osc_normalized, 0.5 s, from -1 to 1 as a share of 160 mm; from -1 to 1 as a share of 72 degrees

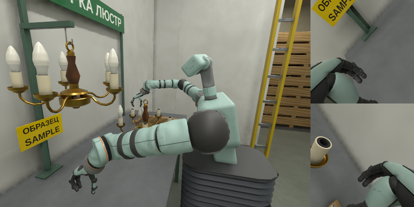R 632 -331 167, 0 0 -100, 96 26 0, 46, tips 12 10 104, 20 69 105, 5 69 105. L 498 482 86, 0 -1 -100, -100 0 0, 45, tips 12 -10 104, 20 -68 105, 6 -68 105. Base. Camera 162 852 498, 25 -94 -24, -97 -26 2

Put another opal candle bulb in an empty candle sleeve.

[0.067, -0.565, -0.219, -0.003, 0.002, 0.208, -0.16, 0.000, 0.000, 0.000, 0.000, 0.000, 0.000, 0.000, 0.000, 0.000, 0.001, -0.002, 0.001, 0.000, 0.000, 0.000, -0.12, 0.000, 0.000, 0.000, 0.000, 0.000, 0.000, 0.000, 0.000, 0.000, 0.000, 0.000, 0.000]
